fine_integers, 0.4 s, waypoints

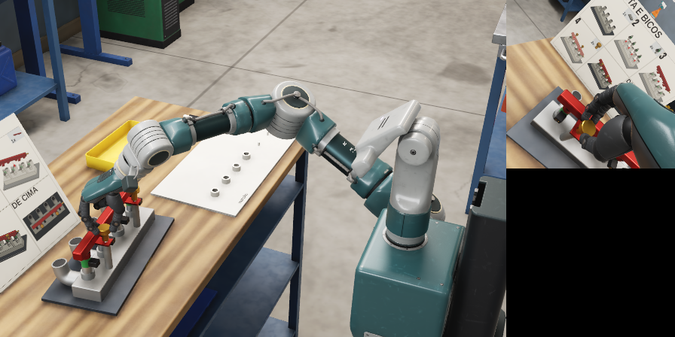R 644 80 155, 0 0 -100, 95 31 0, 18, tips 13 31 124, 24 62 125, 6 65 126, -10 43 56, -22 42 51. Base. Camera -79 1056 1053, 32 -78 -54, -92 -38 1
64385,7992,15467,18487,25357,57,1761,1328,3074,12352,2414,6176,12475,629,6494,12555,-1000,4298,5559,-2184,4167,5051,0,0,0

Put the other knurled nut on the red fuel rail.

64354,7990,15314,25823,17878,69,266,1658,5506,11469,2154,4842,11984,557,4816,11829,-1031,4240,5581,-2119,4085,5104,-4,4,-3
